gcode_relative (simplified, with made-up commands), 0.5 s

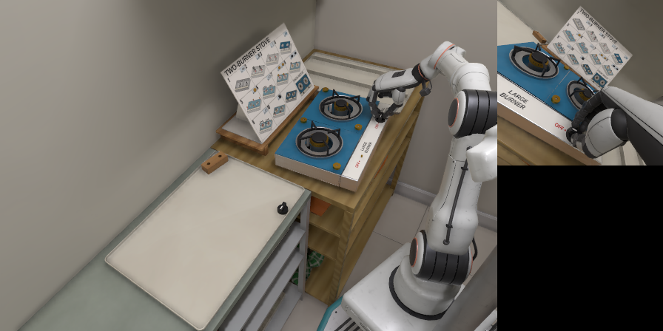R 543 -369 99, 7 -2 -100, 93 36 6, 11, tips 20 49 177, 34 80 178, 9 83 178, -15 61 79, -32 59 72. Base. Camera -77 595 942, 60 -36 -71, -58 -81 -8

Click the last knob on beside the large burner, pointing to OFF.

G91 G1 X0.0 Y0.0 Z0.0 A0.0 B0.0 C0.0 S20.3
M100 (thumb) 1.0 -4.9 0.0
M100 (index) 0.3 5.9 -0.3
M100 (middle) 0.1 4.7 0.0
M100 (ring) 0.0 -2.5 7.8
M100 (little) -0.4 -2.8 6.5
